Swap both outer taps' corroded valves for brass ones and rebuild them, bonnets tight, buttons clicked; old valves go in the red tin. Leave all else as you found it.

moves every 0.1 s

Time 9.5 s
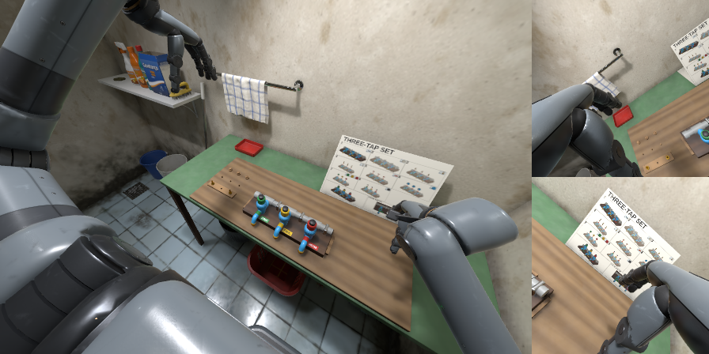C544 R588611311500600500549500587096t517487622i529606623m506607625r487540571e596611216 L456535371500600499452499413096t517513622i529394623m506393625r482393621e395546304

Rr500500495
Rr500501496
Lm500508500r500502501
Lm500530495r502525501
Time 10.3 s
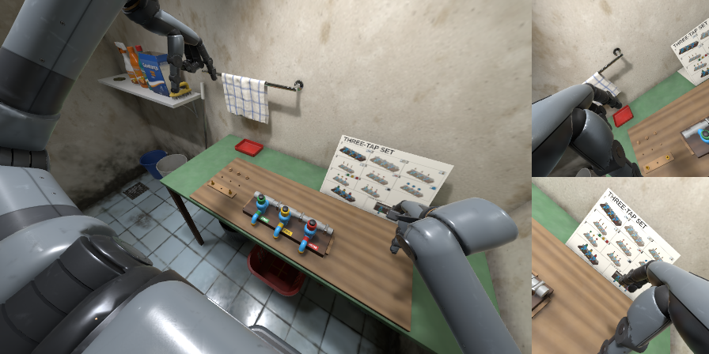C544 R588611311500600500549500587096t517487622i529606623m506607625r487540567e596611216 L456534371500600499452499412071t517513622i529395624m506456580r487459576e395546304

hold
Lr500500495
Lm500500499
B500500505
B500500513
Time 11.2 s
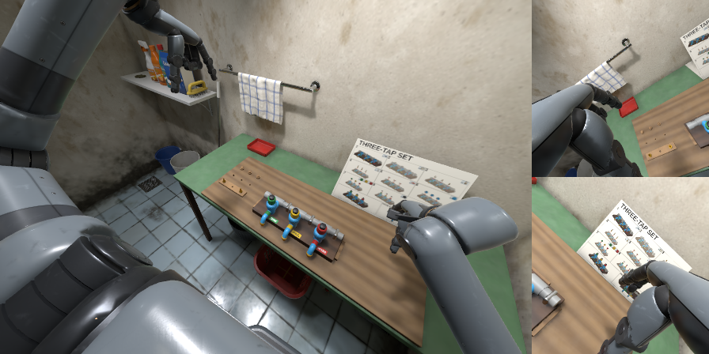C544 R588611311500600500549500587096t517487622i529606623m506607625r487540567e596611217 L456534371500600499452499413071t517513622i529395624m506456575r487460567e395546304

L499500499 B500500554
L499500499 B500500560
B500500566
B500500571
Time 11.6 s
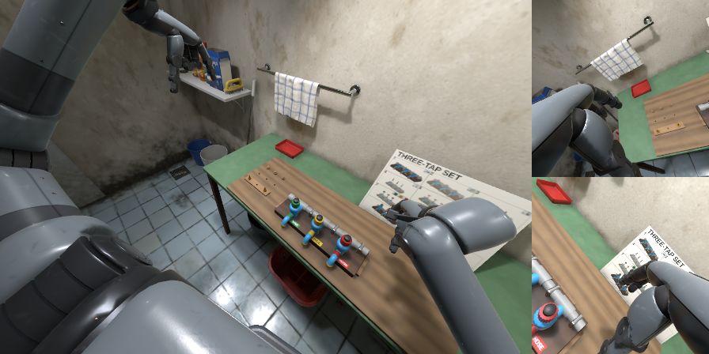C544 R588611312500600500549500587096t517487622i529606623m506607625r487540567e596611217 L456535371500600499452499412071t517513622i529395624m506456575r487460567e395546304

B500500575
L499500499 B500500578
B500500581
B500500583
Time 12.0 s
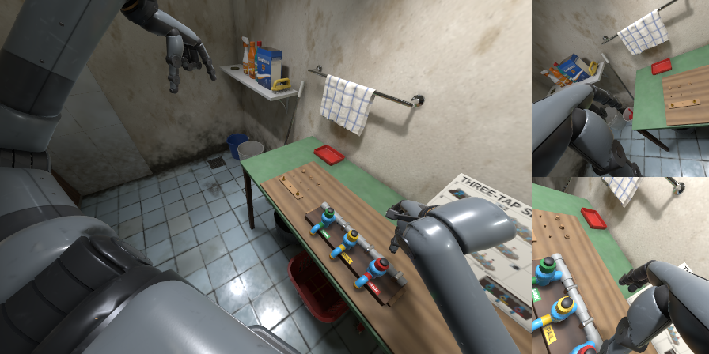C544 R588611311500600500549500587096t517487622i529606623m506607625r487540567e596611217 L456535371500600499452499413071t517513622i529395624m506456575r487460567e395546304

B500500584
B500500584
B500500582
B500500580
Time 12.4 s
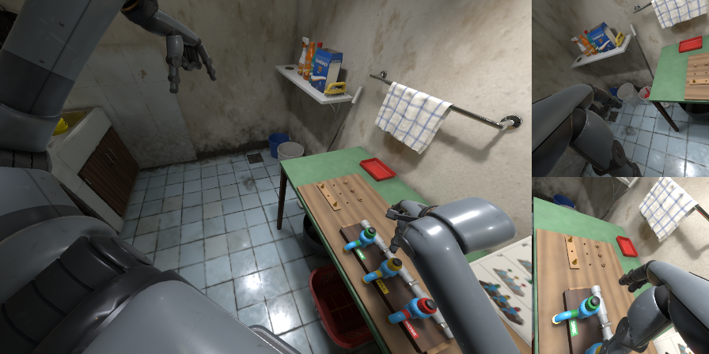C544 R588611311500600500549500587096t517487622i529606623m506607625r487540567e596611217 L456535371500600499452499413071t517513622i529395624m506456575r487460567e395546304

B500500576
B500500573
B500500568
B500500562
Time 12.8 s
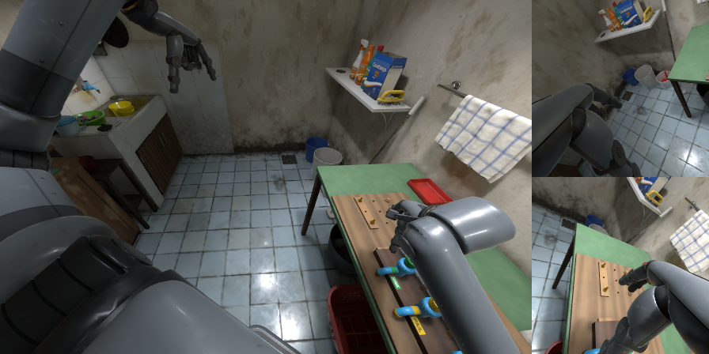C544 R588611312500600500549500587096t517487622i529606623m506607625r487540567e596611217 L456535371500600499452499413071t517513622i529395624m506456575r487460567e395546304

B500500555
L501499500 B500500548
B500500540
L502500500 B500500532
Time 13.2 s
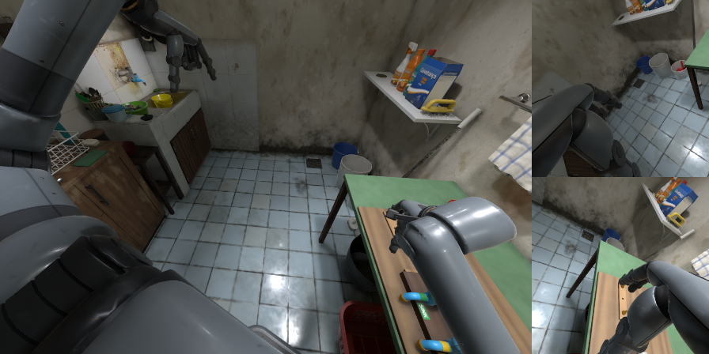C544 R588611312500600500549500587096t517487622i529606623m506607625r487540567e596611217 L456535371500600499452499413071t517513622i529395624m506456575r487460567e395546304

R501500499 B500500524
B500500516
R502500499 L502499500 B500500507
B505500501
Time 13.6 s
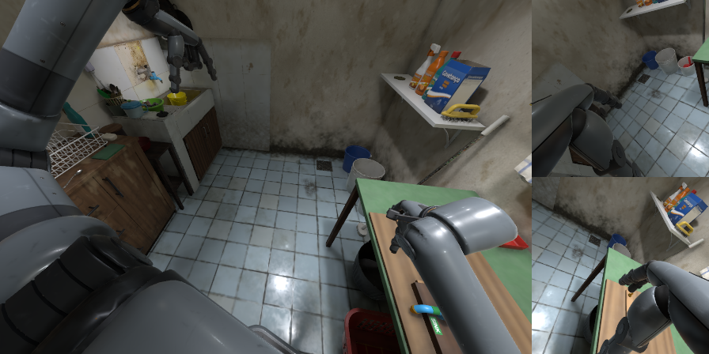C544 R588611311500600500549500587096t517487622i529606623m506607625r487540567e597611217 L456535371500600499452499413071t517513622i529395624m506456575r487460567e395546304

B515500499
B528500499
B540500499
B550500499
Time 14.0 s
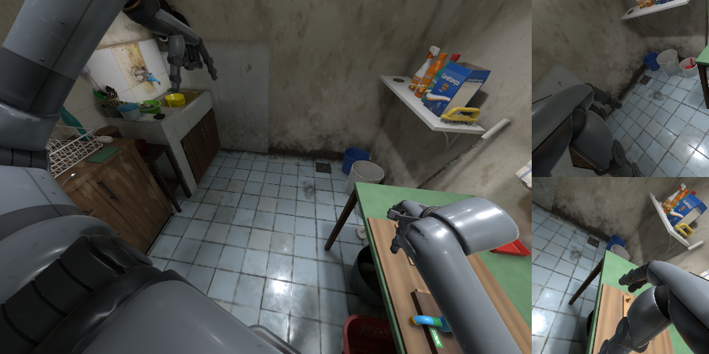C544 R588611312500600500549500587096t517487622i529606623m506607625r487540567e597611218 L456534372500600500452500413071t517513622i529395624m506456575r487460567e396546305

B557500500
B561500500
B563500500
B563500499
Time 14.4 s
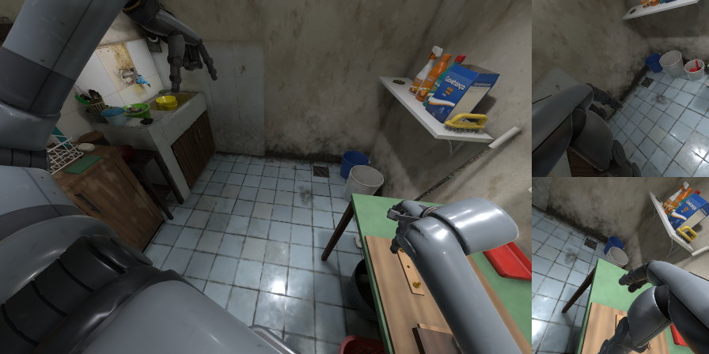C544 R588611311500600500549500587096t517487622i529606623m506607625r487540567e596611216 L456534371500600499452499413071t517513622i529395624m506456575r487460567e395546304

B560500499
B554500499
B545500500
B534500500
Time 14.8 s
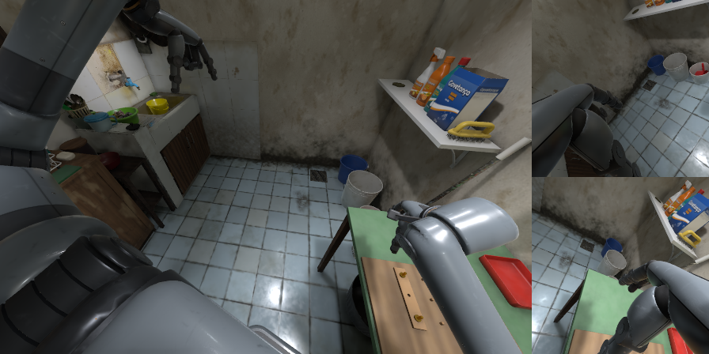C545 R588612311500600499549501587096t517487622i529606623m506607625r487540567e596611215 L456535371500600499452499413071t517513622i529395624m506456575r487460567e394545302

B523500500
hold
R498498497 B502500497
B499500490
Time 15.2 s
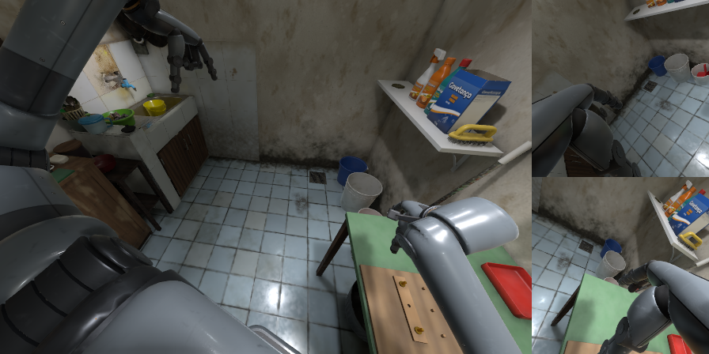C544 R588612311500600499549501587096t517487622i529606623m506607625r487540567e596611216 L456535371500600499452499413071t517513622i529395624m506456575r487460567e395545303

B500500480
L502501501 B500500471
R503502501 B500500463
B500500456
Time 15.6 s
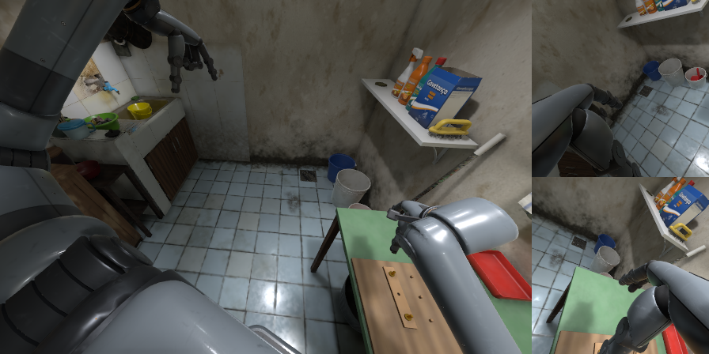C544 R588611311500600500549500587096t517487622i529606623m506607625r487540567e596611216 L456535371500600499452499413071t517513622i529395624m506456575r487460567e395546303

L501499499 B500500450
R500499498 B500500444
B500500438
L501500500 B500500432
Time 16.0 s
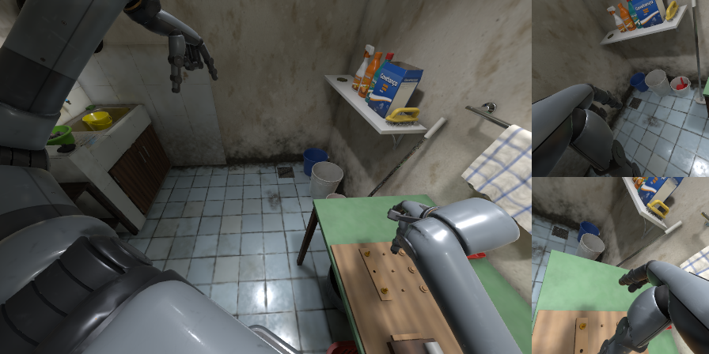C544 R588611311500600500549500587096t517487622i529606623m506607625r487540567e597611216 L457534372500600499452499413071t517513622i529395624m506456575r487460567e395545304

R501500500 B500500428
B500500424
B500500420
B500500417
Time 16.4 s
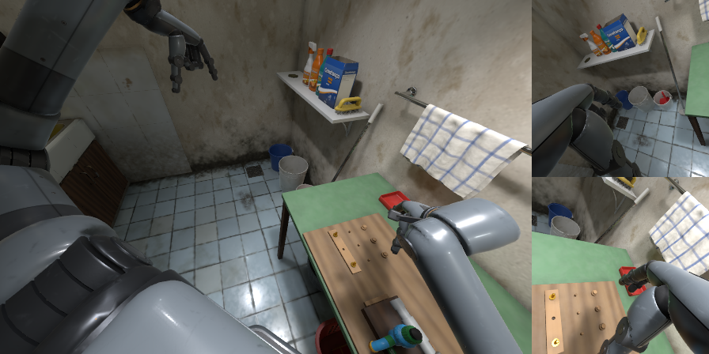C544 R588611311500600500549500587096t517487622i529606623m506607625r487540567e596611216 L457535372500600499452499413071t517513622i529395624m506456575r487460567e395545303

R500500499 B500500416
L501500500 B500500416
B500500416
B500500416
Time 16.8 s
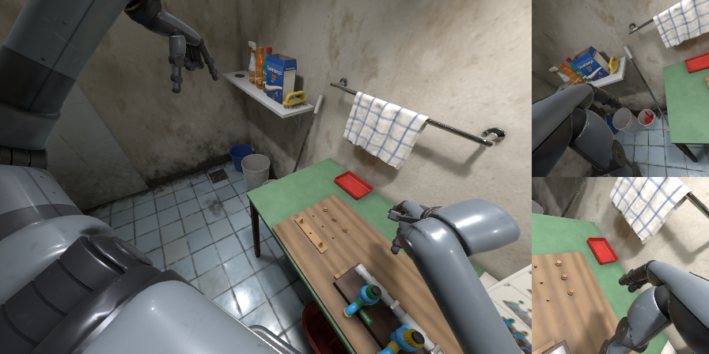C544 R588611311500600500549500587096t517487622i529606623m506607625r487540567e596611216 L457535372500600499452499413071t517513622i529395624m506456575r487460567e395545303

B500500418
B500500421
B500500425
B500500429
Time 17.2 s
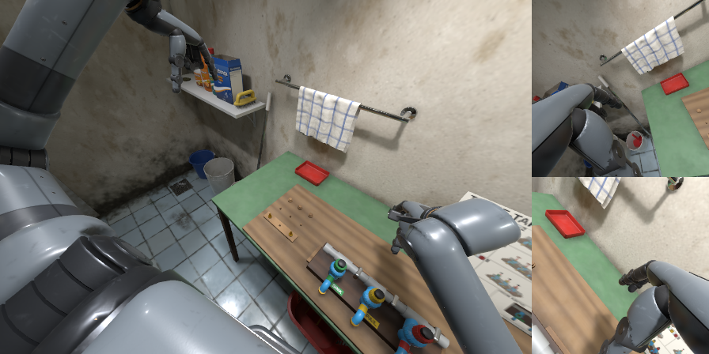C544 R588611311500600500549500587096t517487622i529606623m506607625r487540567e596611216 L457535372500600499452499413071t517513622i529395624m506456575r487460567e395545304

B500500435
B500500440
L499500499 B500500447
B500500453
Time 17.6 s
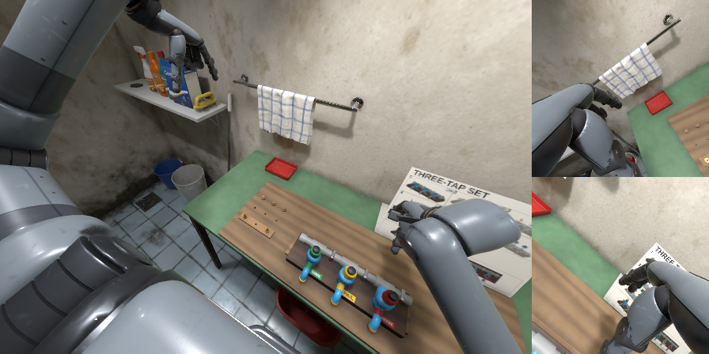C544 R588611311500600500549500587096t517487622i529606623m506607625r487540567e596611216 L457535372500600499452499412071t517513622i529395624m506456575r487460567e395545304

R499500501 B500500461
L498500500 B500500468
B500500476
B500500484
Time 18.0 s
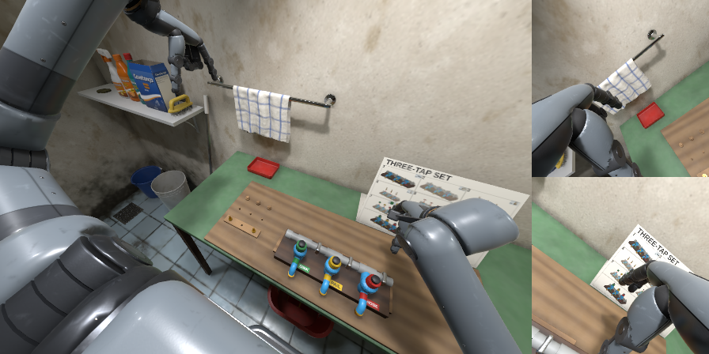C544 R588611311500600500549500587096t517487622i529606623m506607625r487540567e596611216 L456535372500600499452499412071t517513622i529395624m506456575r487460567e395546304

R499499500 L498499499 B500500493
hold
L499500500
hold
